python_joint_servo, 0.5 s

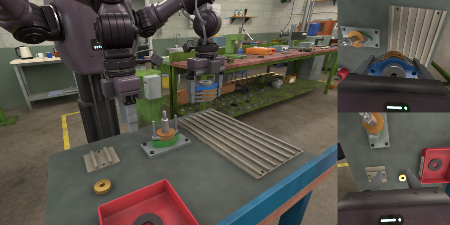R joints 121 31 -123 107 -67 21 -95, 471 -138 1020, 0 0 -100, 98 -22 0, 56. L joints 118 26 -120 97 -71 23 145, 505 126 1032, 0 0 -100, 22 97 0, 96. Torso joints 767. Base. Camera 844 -336 1219, -68 61 -40, 68 73 -4
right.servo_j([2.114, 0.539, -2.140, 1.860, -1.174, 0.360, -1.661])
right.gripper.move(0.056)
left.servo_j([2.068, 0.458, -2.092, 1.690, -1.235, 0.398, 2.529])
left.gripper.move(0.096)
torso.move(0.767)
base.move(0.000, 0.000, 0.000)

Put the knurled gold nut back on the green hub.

right.servo_j([1.993, 0.729, -2.219, 1.808, -1.149, 0.214, -1.899])
left.servo_j([2.020, 0.263, -1.970, 1.719, -1.234, 0.381, 2.779])
left.gripper.move(0.086)
torso.move(0.768)
